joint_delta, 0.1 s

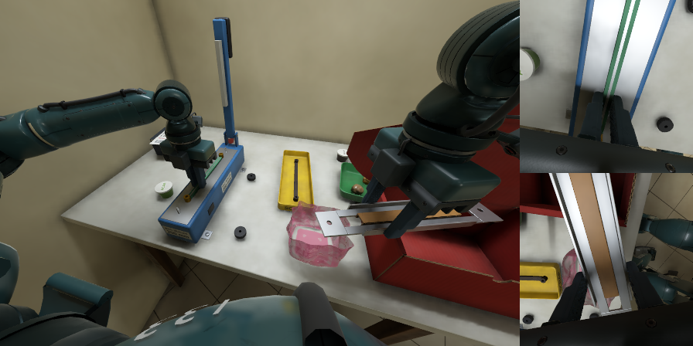R joints 124 41 -96 123 -60 90 -29, 320 -122 180, 0 0 -100, -94 -34 0, 49. L joints 97 62 -87 117 97 -97 54, 395 260 90, 0 0 -100, -2 -100 0, 11. Torso joints 247. Base. Head 14 40. Camera 112 21 404, 74 19 -65, 25 -97 0

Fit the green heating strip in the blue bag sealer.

R500499500499500501500491 L494501497502493507500489 B500500500 E500499
